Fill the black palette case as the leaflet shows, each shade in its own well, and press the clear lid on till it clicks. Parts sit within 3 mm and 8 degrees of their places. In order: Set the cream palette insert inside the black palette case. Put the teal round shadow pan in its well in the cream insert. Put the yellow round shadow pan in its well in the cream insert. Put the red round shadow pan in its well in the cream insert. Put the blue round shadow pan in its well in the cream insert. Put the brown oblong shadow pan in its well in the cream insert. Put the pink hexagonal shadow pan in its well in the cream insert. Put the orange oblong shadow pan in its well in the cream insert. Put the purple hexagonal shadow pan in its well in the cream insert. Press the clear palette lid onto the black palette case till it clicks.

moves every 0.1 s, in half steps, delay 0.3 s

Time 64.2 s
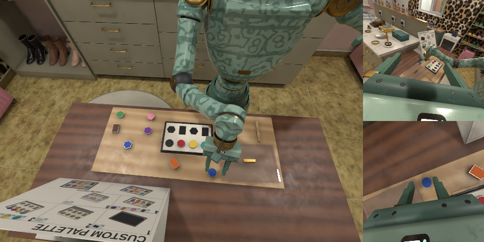C559 R527659292488590458403498523048e498635373 L613573336414521453452502588110e700610397

R497534500501500501500
R499522501
R497518500500500500460
R499518501501500501460
R494518503503500503466
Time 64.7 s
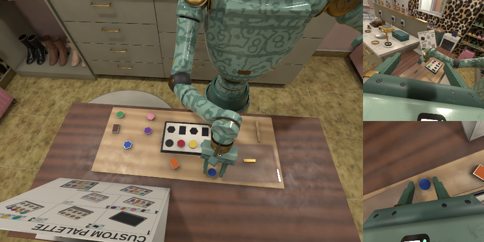C559 R526665291489590458402498522047e496635374 L613573336414521453452502588110e700610397

hold
R494512500
hold
hold
hold
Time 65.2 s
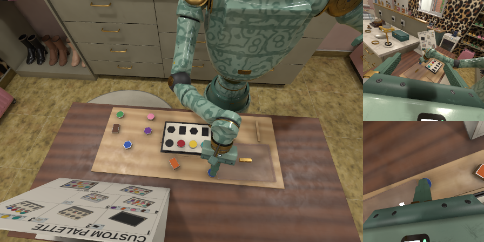C559 R526666291489590457402499521000e495636375 L613573337414521453452502588110e700610397

R494512500501502501540
R494512500501502501540
R494512500501500501540
R500512503503500500514
R497508500
hold
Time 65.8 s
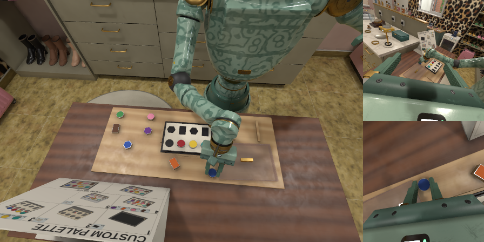C559 R526666291489590457402498522041e495635375 L613573337414521453452502588110e700610397

R501486501
R501468501e508498497
R500460500500500500504e511498494
R499464501
R499476501
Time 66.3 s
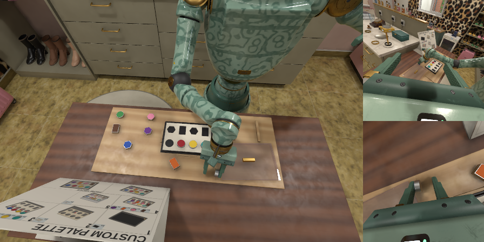C559 R526666291488590458403498522043e496636374 L613573336414521453452502588110e700610397

R500490500
hold
hold
hold
R499498501
